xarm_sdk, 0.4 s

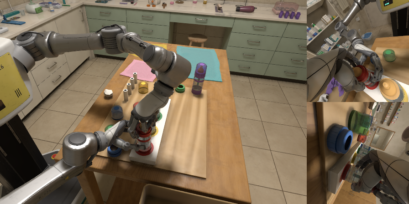R 686 58 939, 90 27 -34, -29 96 0, 47, tips 13 18 134, 25 81 136, 6 82 136, -11 81 131. L 693 58 1008, 0 1 -100, 51 86 1, 59, tips 12 -13 134, 25 -88 136, 7 -89 136, -11 -44 67. Base. Camera 858 -358 1499, -24 73 -64, 94 33 2
right.set_servo_cartesian([685.7, 58.1, 939.2, 179.6, 69.9, -163.6])
right.set_gripper_position(386)
right.move_thumb(13.2, 17.9, 134.0)
right.move_index(25.3, 80.7, 135.5)
right.move_middle(6.1, 81.6, 135.7)
right.move_ring(-10.8, 81.4, 131.5)
left.set_servo_cartesian([693.0, 58.4, 1008.2, 179.5, -0.5, 149.6])
left.set_gripper_position(485)
left.move_thumb(12.4, -13.2, 134.1)
left.move_index(25.0, -88.4, 135.6)
left.move_middle(6.6, -88.8, 135.8)
left.move_ring(-10.8, -44.2, 66.6)
base.move(0.0, 0.0, 0.0)

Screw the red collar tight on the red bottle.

right.set_servo_cartesian([685.3, 59.8, 939.4, 179.8, 70.0, -163.5])
right.set_gripper_position(265)
right.move_thumb(10.2, 41.9, 129.0)
right.move_index(24.4, 68.6, 133.5)
right.move_middle(6.5, 73.5, 134.1)
right.move_ring(-11.2, 77.9, 130.5)
left.set_servo_cartesian([692.8, 60.5, 1008.2, 180.0, 0.0, 196.2])
left.set_gripper_position(473)
left.move_thumb(12.8, -13.5, 134.1)
left.move_index(25.6, -87.6, 135.7)
left.move_middle(6.6, -87.6, 135.8)
left.move_ring(-11.4, -43.9, 70.1)
